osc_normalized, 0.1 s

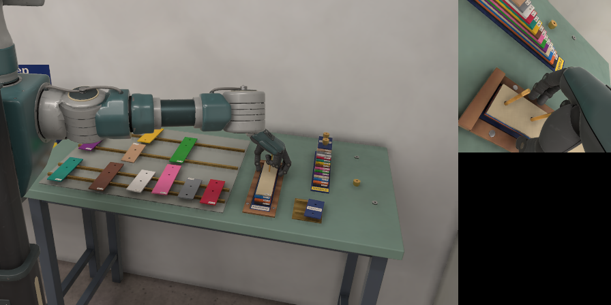R 415 -605 23, -3 1 -100, -19 -98 -1, 54, tips 15 13 124, 24 81 126, 6 81 126, -10 40 66, -22 39 59. Base. Camera -862 -474 768, 88 0 -48, 2 -100 4

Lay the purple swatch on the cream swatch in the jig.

[-0.004, 0.002, 0.050, 0.000, 0.000, 0.000, -0.11, 0.000, 0.000, 0.000, 0.000, 0.000, 0.000, 0.000, 0.000, 0.000, 0.000, 0.000, 0.000, 0.000, 0.000, 0.000, 0.000, 0.000, 0.000]
